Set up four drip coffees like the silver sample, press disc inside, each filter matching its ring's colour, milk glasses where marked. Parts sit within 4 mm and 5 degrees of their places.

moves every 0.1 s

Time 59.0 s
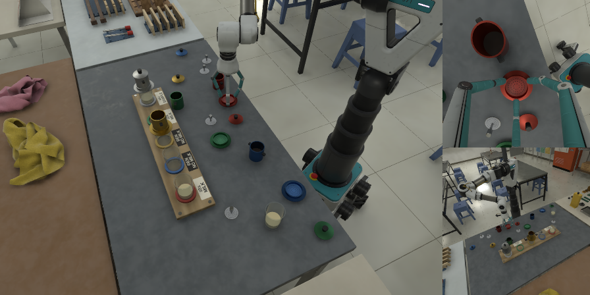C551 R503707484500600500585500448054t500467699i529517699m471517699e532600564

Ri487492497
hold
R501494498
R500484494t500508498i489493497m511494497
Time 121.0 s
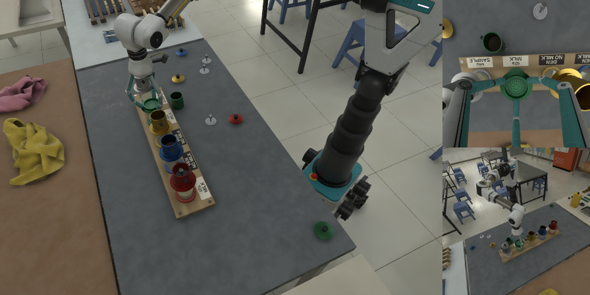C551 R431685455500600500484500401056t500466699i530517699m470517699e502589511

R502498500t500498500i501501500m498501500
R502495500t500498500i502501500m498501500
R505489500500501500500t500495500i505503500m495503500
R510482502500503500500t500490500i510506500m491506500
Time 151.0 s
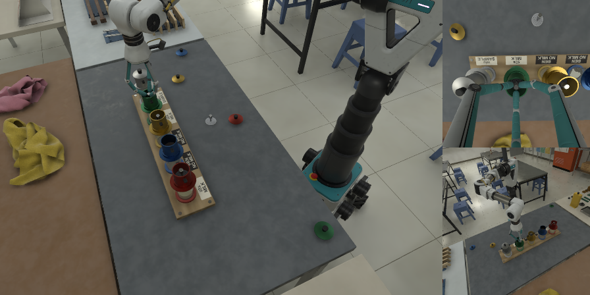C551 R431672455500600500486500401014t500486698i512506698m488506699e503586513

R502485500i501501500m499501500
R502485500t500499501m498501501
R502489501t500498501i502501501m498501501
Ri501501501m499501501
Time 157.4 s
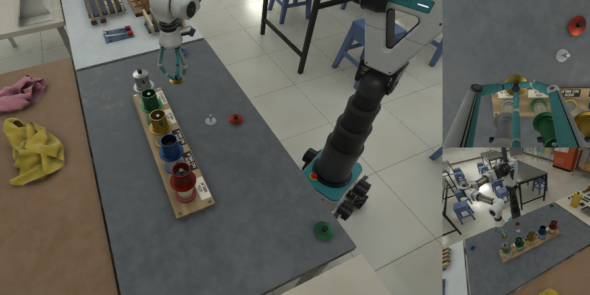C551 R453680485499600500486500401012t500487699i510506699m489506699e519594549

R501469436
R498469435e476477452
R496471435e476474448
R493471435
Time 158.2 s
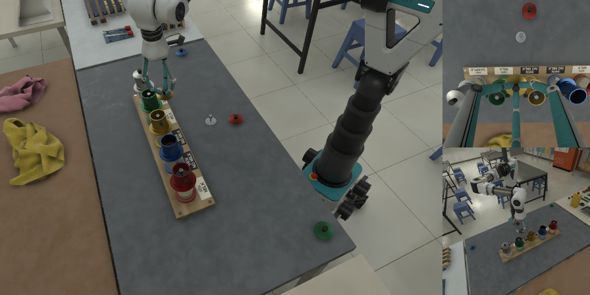C551 R448662443500600500486500401012t500487699i510506699m489506699e504582516

R487491445e492492439
R490500460
R494506476
R497507490
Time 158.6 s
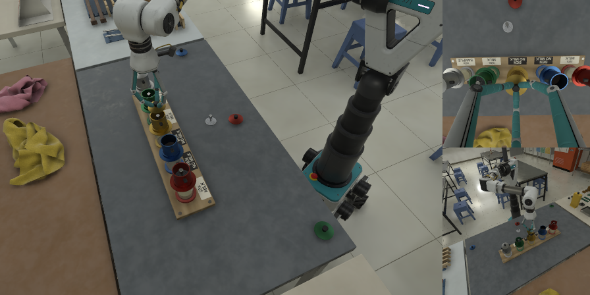C551 R443662428500600500486500401012t500487699i510506699m489506699e502580499

R500505497
hold
hold
hold
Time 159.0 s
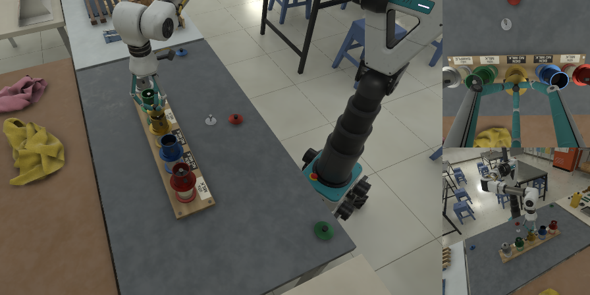C551 R443663427500600500486500401012t500487699i510506699m489506699e502581498

hold
hold
hold
R502498501
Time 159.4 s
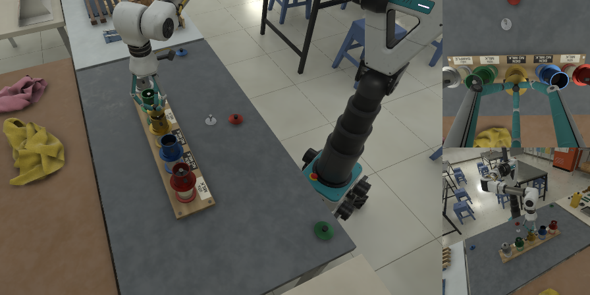C551 R443663427500600500486500401012t500487699i510506699m489506699e502581498

hold
hold
R503503500503500503500
R504508499505500505500
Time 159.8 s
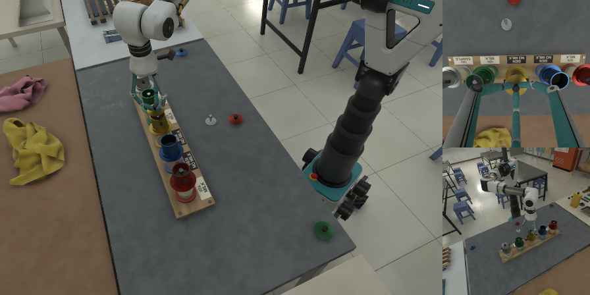C551 R443663427499600500486500401012t500487699i510506699m489506699e502581499

R504510498506500507500
R504509498505500506500
R504505498
R504503499
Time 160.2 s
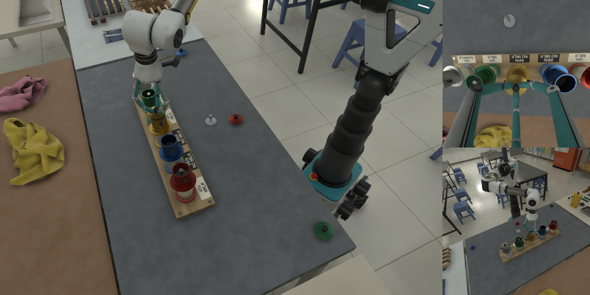C551 R443667427493600506486505401012t500487699i510506699m489506699e502581497

R504501499500500500500
R503500499498500498500
R501500500497500497500
R500501502496500496500
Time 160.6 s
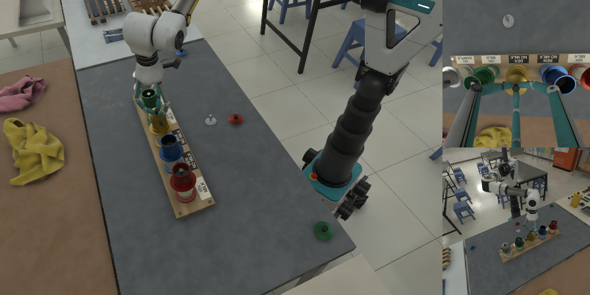C551 R443668427494600505486504401012t500487699i510506699m489506699e502582498

R499501503495500495500
R499501503495500495500
hold
hold
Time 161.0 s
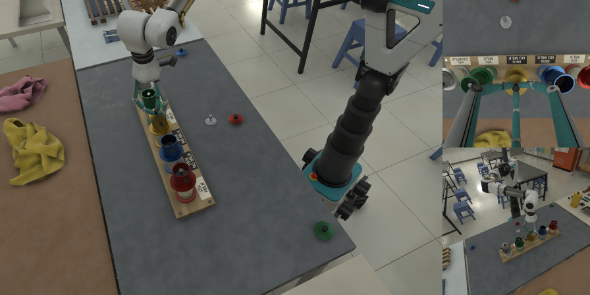C551 R443668427499600500486500401012t500487699i510506699m489506699e501583499

hold
hold
R502499500t500503499i497498499m503498499
Rt500499500i500500501m500500501
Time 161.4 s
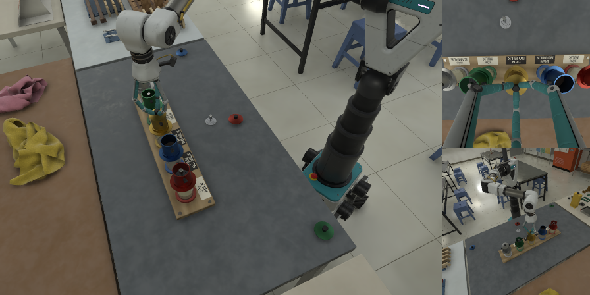C551 R443669427500600500486500401012t500487699i510506699m489506699e501583499

Ri501500500m499500500
R502498500t500498500i501501500m499501500
R502497500t500498500i502501499m498501499
R502494500t500497500i503502500m497502500
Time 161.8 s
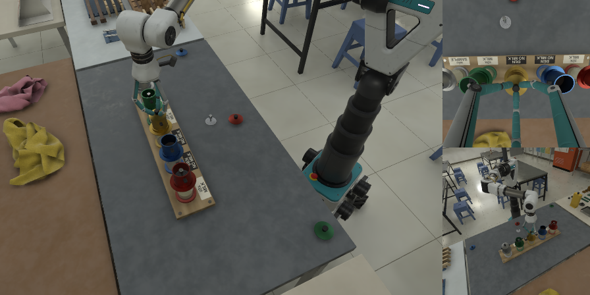C551 R443669427500600500486500401016t500485699i512507700m487507699e501583499

R502486500t500492500i508505500m493504500
R505478502t500490500i510506500m491505500
R516476510m493504500e502489516
R530480520e504493534
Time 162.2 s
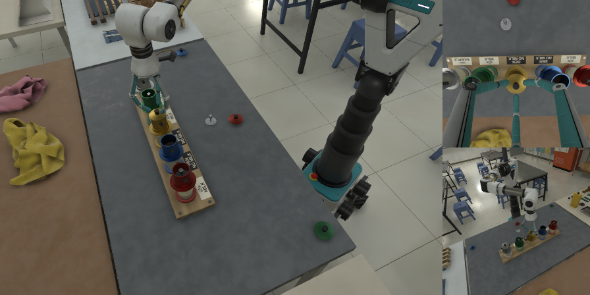C551 R443665427500600500486500401036t500475699i521512700m479512699e502581501

R544492529m499501500e506498548
R553505536e509506557
R556517538
R556525537
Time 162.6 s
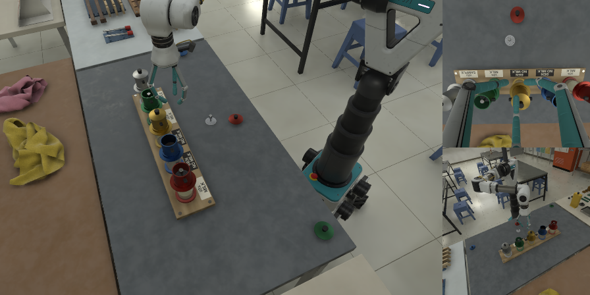C551 R459664438499600500486500401040t500474699i523513699m477513699e505581518

R554532535
R552538534
R547545531
R543550528
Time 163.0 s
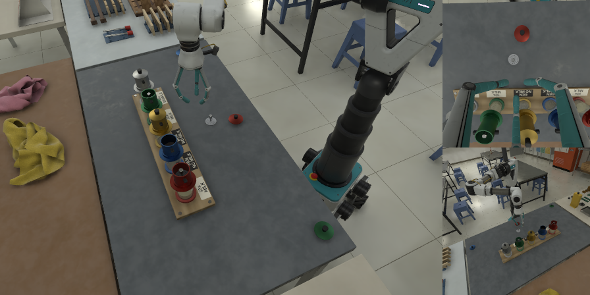C551 R473674448499600500486500401040t500474699i523513699m477513699e510588533

R535555522
R527556517
R518549511e501509504
R510538506
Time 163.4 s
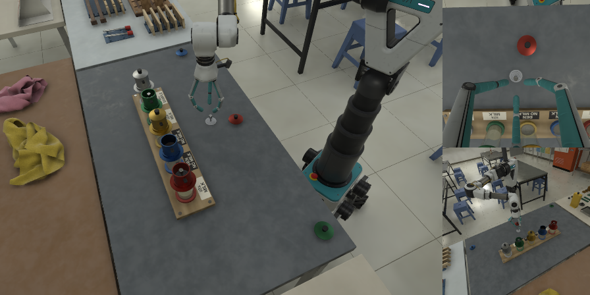C551 R484691455499600500486500401040t500474699i523513699m477513699e512594539

R505523502
hold
hold
hold
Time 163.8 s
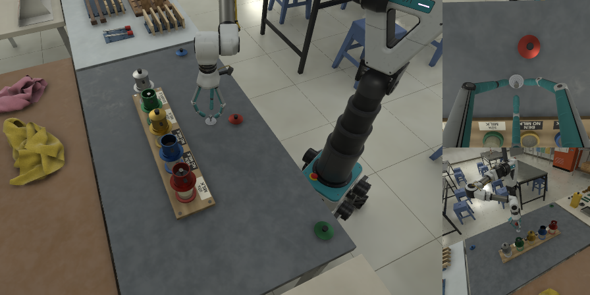C551 R485699456500600500486500401040t500474699i523513699m477513699e512594538

hold
hold
hold
hold
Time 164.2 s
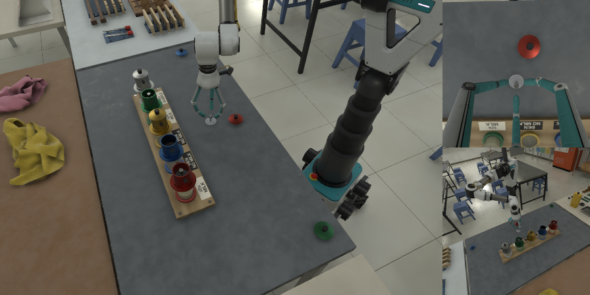C551 R485700456500600500486500401040t500474699i523513699m477513699e512594538

hold
hold
R501506500t500505500i495497500m505497500
R501512500t500511500i490494500m510494500
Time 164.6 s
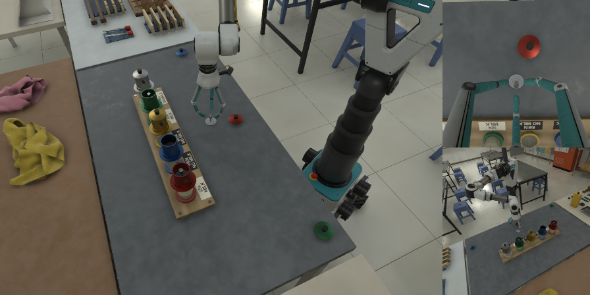C551 R485700456500600500486500401038t500475699i522513699m478512699e512594538

R501514500t500511500i490494500m510494500
R501510499t500511500i490494500m509495500
Rt500504499i495497498m505497498
R501501500t500501500i499499500m501499500
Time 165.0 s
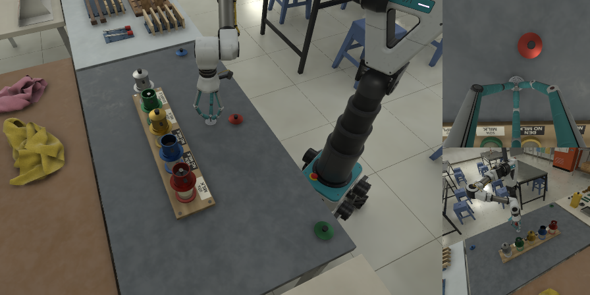C551 R485704455500600500486500401011t500488699i510506699m490506699e511595536

Rt500502499i498499499m502499499
Rt500506499i492496498m508496498
Rt500510497i487492495m513493495
Rt500510497i486492495m514492495
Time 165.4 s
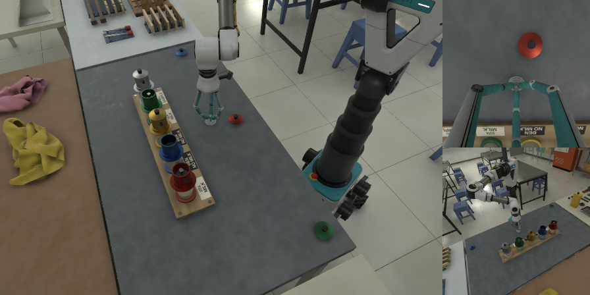C551 R485704455500600500486500401009t500489699i509506699m491505699e511595536

hold
hold
R501488499t500508497i489494496m511494496
R500477496t500507497i491494496m509494496
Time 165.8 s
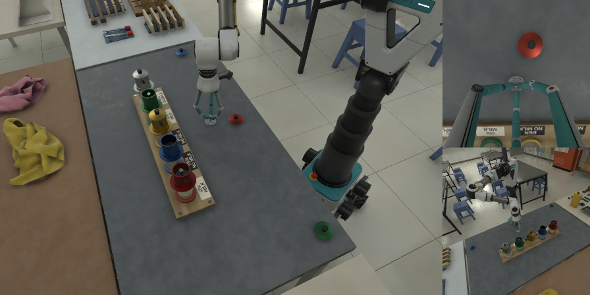C551 R485704455500600500486500401008t500490699i509505699m491505699e511595536

R495461488t500506498i491495497m508495497
R491451480i492495497
R485446469t500505498i493496497m507496497
R482447462e488480469
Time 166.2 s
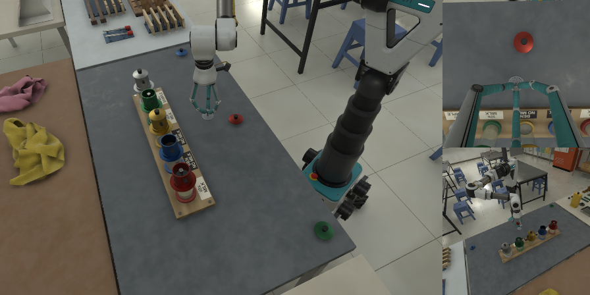C551 R482690450500600500486500401009t500489699i509505699m491505699e510592535

R479449456t500505499
R477452453m506496498
R476455451i494496498
R475458449
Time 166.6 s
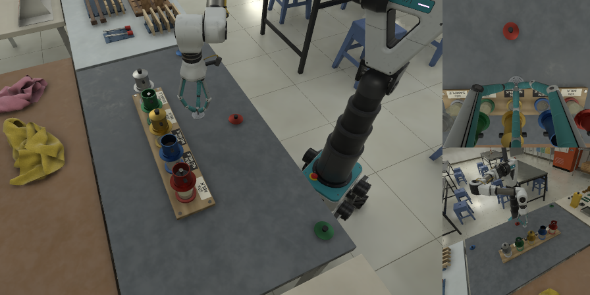C551 R474675436500600500486500401009t500489699i509505699m490505699e505585521

R474461447e491480445
R473463445
R473466444
R473471443
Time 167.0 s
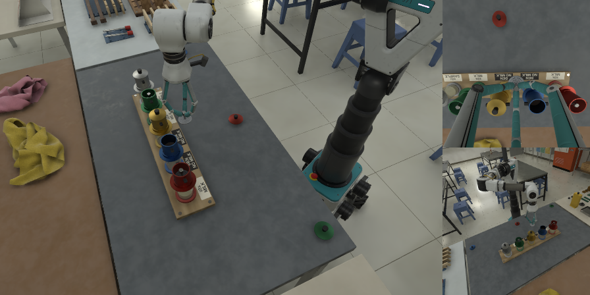C551 R465663419500600500486500401009t500489699i510505699m490505699e502579502

R473479445
R475487449e504498434
R482498463
R490505477
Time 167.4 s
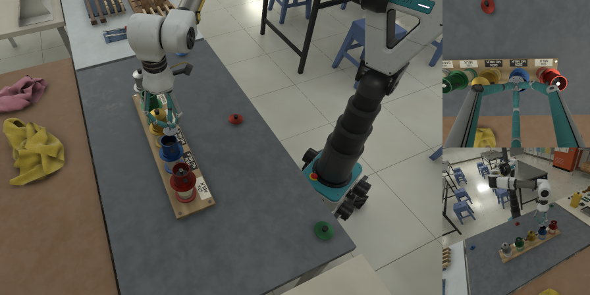C551 R457658403500600500486500401009t500489699i510505699m490505699e503577481

R496508490
R499506497
hold
hold
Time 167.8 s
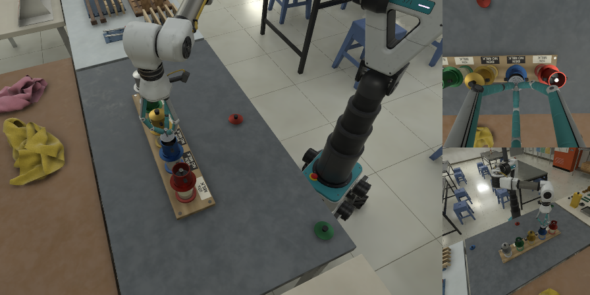C551 R455661399500600500486500401009t500489699i510505699m490505699e503579478

hold
hold
hold
hold
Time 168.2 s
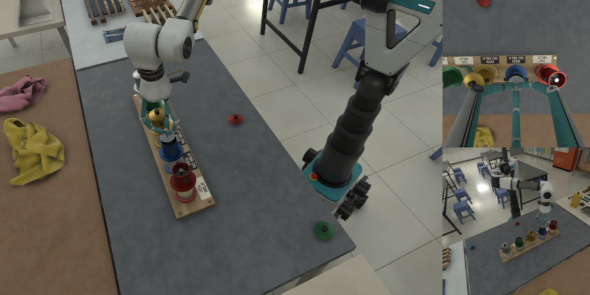C551 R455661399500600500486500401009t500489699i510505699m490505699e503579478

R502499501
hold
hold
hold
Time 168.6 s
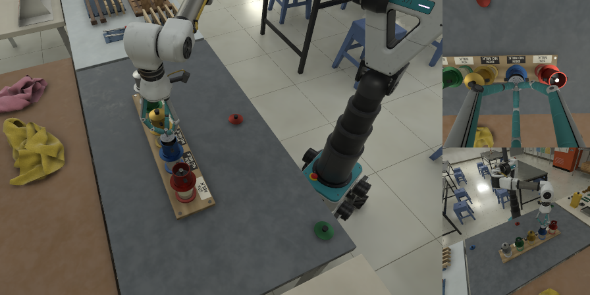C551 R455661399500600500486500401009t500489699i510505699m490505699e503579478

hold
R502504500
R502509500
R502513500
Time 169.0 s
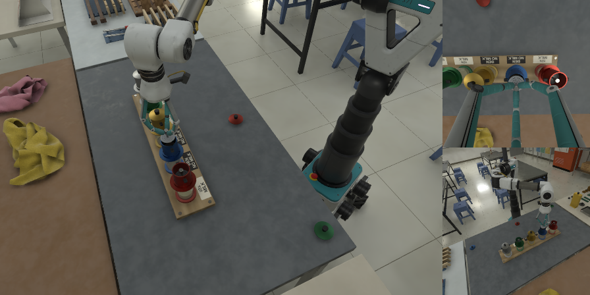C551 R455663399500600500486500401009t500489699i510505699m490505699e503579478

R502515501
R502517501
R502520501
R501519500
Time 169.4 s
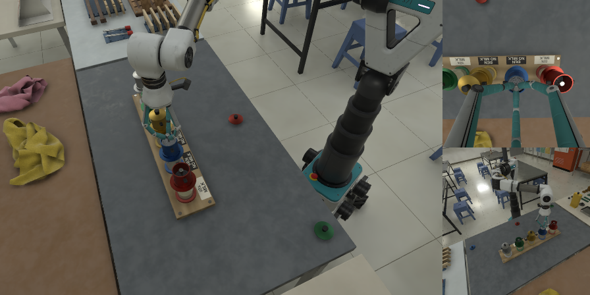C551 R455668400500600500486500401009t500489699i510505699m490505699e503582478

R501515500
R502508500
R502503500
R502500500
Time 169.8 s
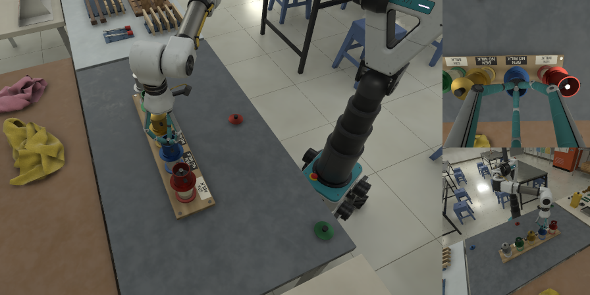C551 R455673400500600500486500401009t500489699i510505699m490505699e502584478

hold
hold
Rt500504498i496497498m505498498
Rt500501500i499499500m502499500
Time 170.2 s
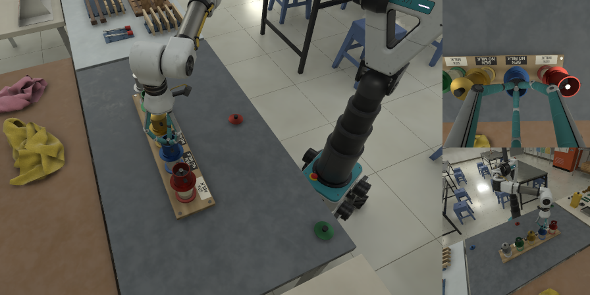C551 R455673399500600500486500401009t500489699i510505699m490505699e502584478

Rt500499500i501500500m499500500
Rt500498500i501501500
Rt500498500i501501500m498501500
Rt500498500i502501500m498501500
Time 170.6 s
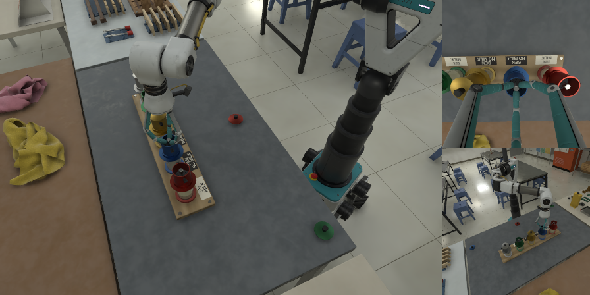C551 R455673399500600500486500401013t500487699i511506699m489506699e502584478

Rt500498500i502501500m497502500
Rt500497500
Ri503502500m497502500
Rm496502500
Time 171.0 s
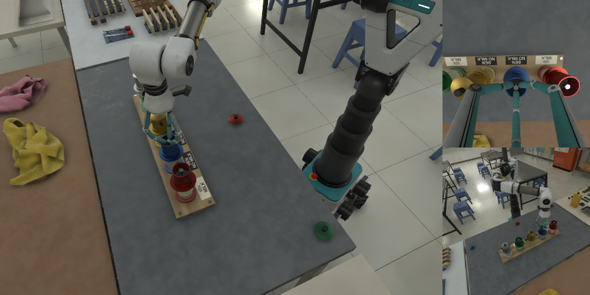C551 R455673399500600500486500401014t500486699i511506699m489506699e502584478

Rt500497501m496502501
R502498500i504502501m495502501
R502497500
R502494500i505502501m495503502
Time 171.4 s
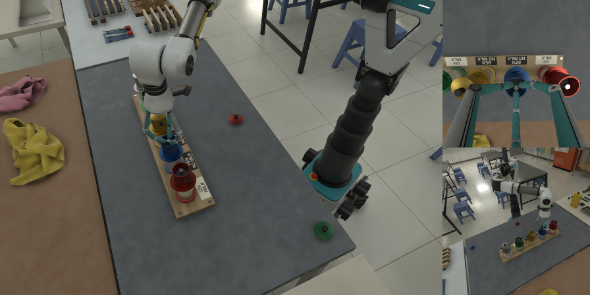C551 R455673399500600500486500401014t500486699i511507698m489506698e502584478

R502491500t500497501m494503502
R502487500t500497501i506503502
R502484500m494503502
R502486500m494503502e501495498
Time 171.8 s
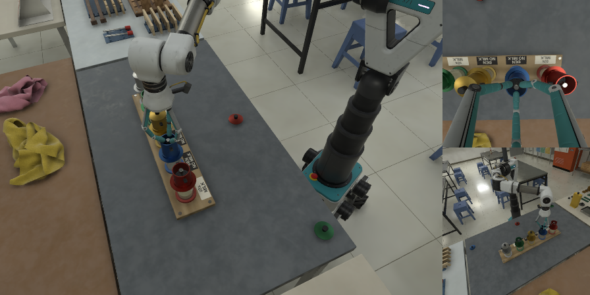C551 R455670399500600500486500401022t500483700i515509700m484509700e502583478

Rt500501500i501500500m499500500e501495497
Ri498499499m503499499
Ri497499499
hold
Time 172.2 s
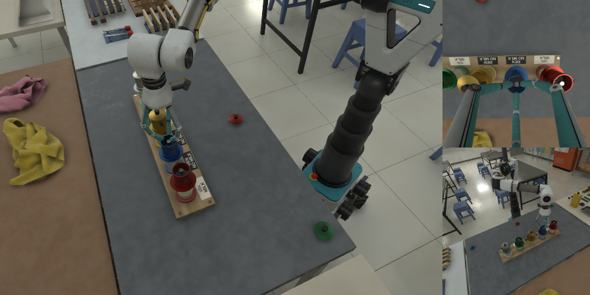C551 R455668399500600500486500401022t500484700i516509700m485509700e503581478

hold
R506492505t500494500i505502500m495502500
R512486511t500489500i509505500m491505500
R524488525
